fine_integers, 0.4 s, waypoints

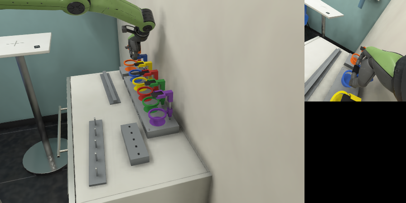R 267 -723 146, 0 11 -99, 100 -1 0, 18, tips 17 23 107, 17 67 108, 7 44 63, -10 42 56. Base. Camera -786 -500 602, 80 -24 -54, -29 -96 0
26735,-72281,14562,-21756,-21491,-1195,1751,1733,2342,10742,1724,6738,10824,662,4449,6312,-1007,4162,5610,0,0,0

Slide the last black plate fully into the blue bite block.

26749,-72325,14562,-21748,-21497,-1195,2259,1633,2066,10644,1624,7280,10822,663,4347,7041,-1006,4038,6297,-2,0,2
